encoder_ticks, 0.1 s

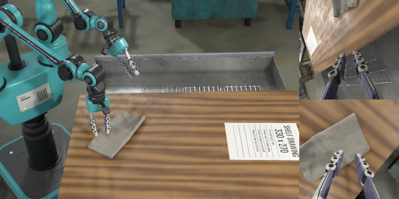R joints -20 46 113 -3 87 42, 663 40 206, 6 -4 -100, -37 -93 2, 32. L joints 29 4 145 20 51 80, 479 345 242, 68 7 -73, -65 -41 -64, 20. Torso joints 113. Camera 1751 -562 1356, -61 48 -63, 64 77 -3
1817,2573,3336,2009,3042,2525,32,2375,2094,3701,2278,2629,2955,20,113

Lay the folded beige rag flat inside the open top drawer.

1790,2563,3345,2003,3016,2485,33,2538,2091,3673,2389,2719,2816,20,113
